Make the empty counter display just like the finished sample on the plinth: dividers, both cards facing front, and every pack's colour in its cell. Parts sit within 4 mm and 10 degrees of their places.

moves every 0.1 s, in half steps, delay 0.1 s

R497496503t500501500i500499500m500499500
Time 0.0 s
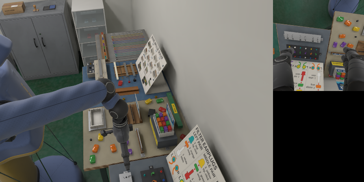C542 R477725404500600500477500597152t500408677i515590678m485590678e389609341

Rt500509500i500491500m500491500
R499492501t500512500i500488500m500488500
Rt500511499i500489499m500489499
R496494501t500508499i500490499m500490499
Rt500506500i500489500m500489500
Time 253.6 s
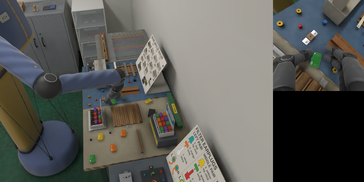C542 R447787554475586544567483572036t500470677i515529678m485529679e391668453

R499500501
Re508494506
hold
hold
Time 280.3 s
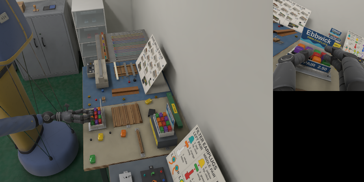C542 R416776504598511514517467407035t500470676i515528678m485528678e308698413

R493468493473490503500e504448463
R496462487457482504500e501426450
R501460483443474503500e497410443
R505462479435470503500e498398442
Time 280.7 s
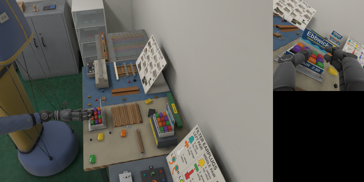C542 R414770502597516519525449417035t500470676i515528678m485528678e308689406

R511466476432464503500
R515468475431460501500
R517474474432458500500
R520478471434456498500
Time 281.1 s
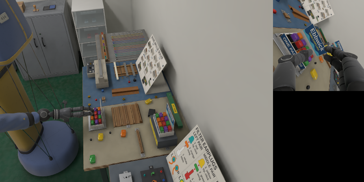C542 R417763498590530531541417461036t500470676i515529678m485529678e307668395

R524480470435454497500e494410470
R527484470436452496500
R530488470439448496500
R530492470441446495500
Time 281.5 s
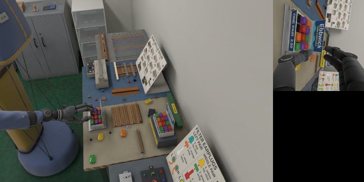C542 R421760492581543539542410512036t500470676i515529678m485529678e306650389

R532494470442446493500
R534496469444444492500
R537498472444442492500e535466500
R539502472445442490500e548470505
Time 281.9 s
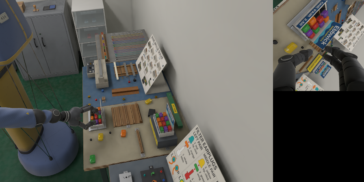C542 R428760485565560547516429568036t500470676i515529678m485529678e308641387

R539502475448440491500e555476510
R538504476449438492500e563476513
R538506476451438494500
R539508478451438494500
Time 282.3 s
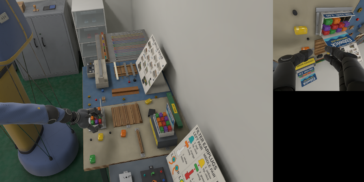C542 R436762479550573546475461589036t500470676i515529678m485529678e320635389

R539508481452436495500
R539508483455436498500
R540510485459434500500e606472544
R540512488460434501500
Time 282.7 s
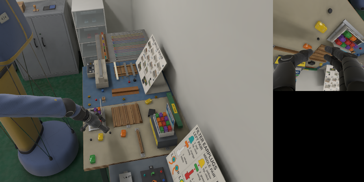C542 R444766473533586538433493574036t500470676i515529678m485529678e336631394

R540510488462434503500
R537512490464432505500
R540512493466432507500e620468580
R543514496468432510500
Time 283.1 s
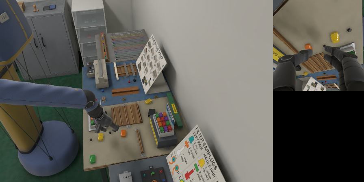C542 R452770470516595526405507531036t500470676i515529678m485529678e359625405

R550518501474440510500e612494596
R555524507478450509500e594524591
R553524511484464506500e577534581
R547524516491478505500e562528574
